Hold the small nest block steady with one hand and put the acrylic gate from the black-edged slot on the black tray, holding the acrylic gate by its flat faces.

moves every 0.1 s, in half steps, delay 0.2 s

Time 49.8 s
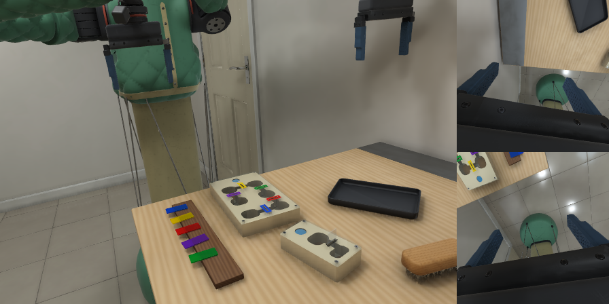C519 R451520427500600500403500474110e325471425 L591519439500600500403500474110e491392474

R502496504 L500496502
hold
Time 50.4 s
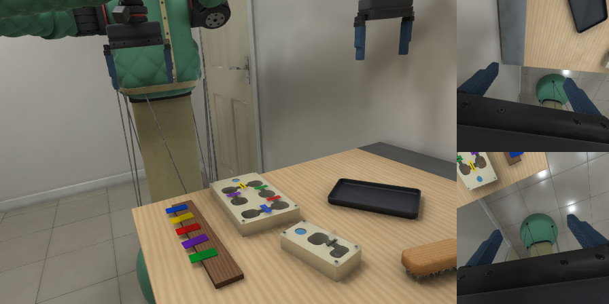C519 R451520427500600500403500474110e325469425 L591518439500600500403500474110e492389473

R517504487494496497500 L492506481500512500500
R532512473492496495500 L483514458500518500500
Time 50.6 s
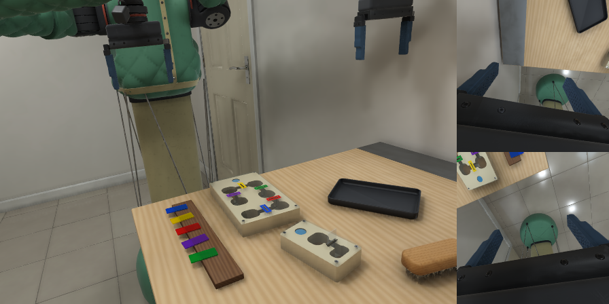C519 R451520427500600499404500473110e326469425 L591518439500600500403500476110e492390472

R545520462488494495500 L473522437500524500496
R558526453487492493500 L467528421500530500500e500542474
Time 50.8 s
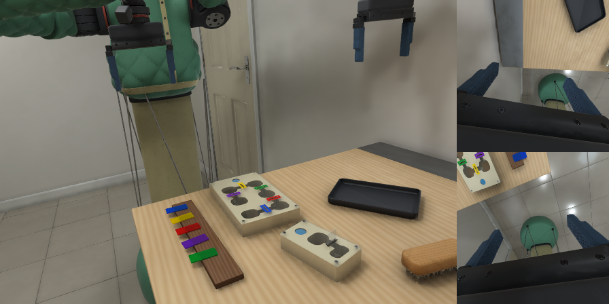C519 R454522424502600497404501472110e328470424 L589520434500600500402500482110e492391471

R563528445485492493497 L463530417498530500487
R567528446485492493500 L461528414498530502500
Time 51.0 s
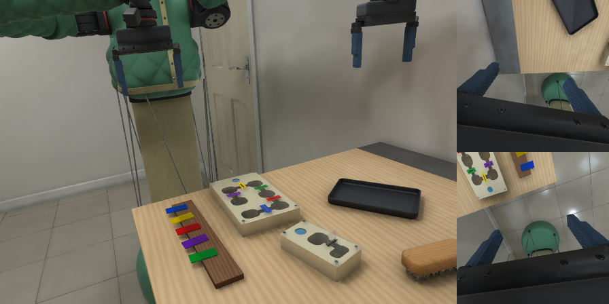C519 R460525418504600492405502469110e332472423 L585524425500600501400500493106e491394469

R567528448485492493500 L459528414500528502490
R565528445485492493500 L457528414498528500500
